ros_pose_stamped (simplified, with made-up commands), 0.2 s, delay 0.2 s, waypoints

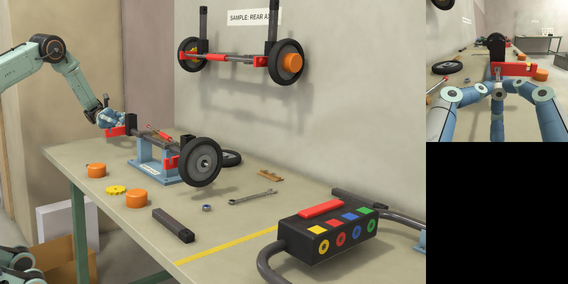R 477 -65 101, -1 -100 0, -86 1 -50, 15, tips 0 -13 146, 15 8 146, -13 8 146. Base. Camera -109 -1444 422, 58 77 -25, 80 -60 2
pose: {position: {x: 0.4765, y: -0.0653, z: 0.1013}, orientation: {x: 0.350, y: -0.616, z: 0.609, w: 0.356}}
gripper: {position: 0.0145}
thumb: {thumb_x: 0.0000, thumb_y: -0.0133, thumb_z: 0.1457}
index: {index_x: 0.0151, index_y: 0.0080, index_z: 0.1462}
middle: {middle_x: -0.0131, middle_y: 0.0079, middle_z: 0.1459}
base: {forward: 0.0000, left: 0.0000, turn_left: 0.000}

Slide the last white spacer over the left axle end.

pose: {position: {x: 0.4763, y: -0.0752, z: 0.1013}, orientation: {x: 0.352, y: -0.618, z: 0.607, w: 0.354}}
gripper: {position: 0.0000}
thumb: {thumb_x: 0.0010, thumb_y: 0.0007, thumb_z: 0.1386}
index: {index_x: -0.0059, index_y: -0.0038, index_z: 0.1324}
middle: {middle_x: 0.0067, middle_y: -0.0004, middle_z: 0.1339}
base: {forward: -0.0002, left: -0.0002, turn_left: 0.000}
